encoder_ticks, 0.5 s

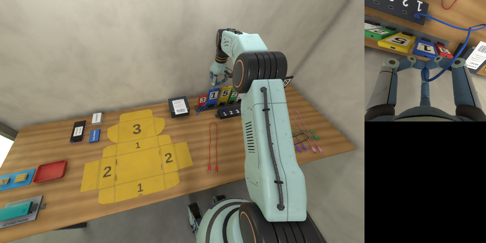R joints 13 49 50 1 75 -89, 624 -155 970, -3 -1 -100, 25 97 -2, 6, tips 0 -9 131, 8 4 131, -13 7 132. Torso joints 270. Base. Camera 44 192 1509, 56 -14 -82, -24 -97 0
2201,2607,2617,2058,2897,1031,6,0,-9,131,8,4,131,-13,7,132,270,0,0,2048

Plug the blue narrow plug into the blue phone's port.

2208,2553,2765,2084,2742,1191,0,0,-2,127,-1,0,124,-2,1,124,270,0,0,2048
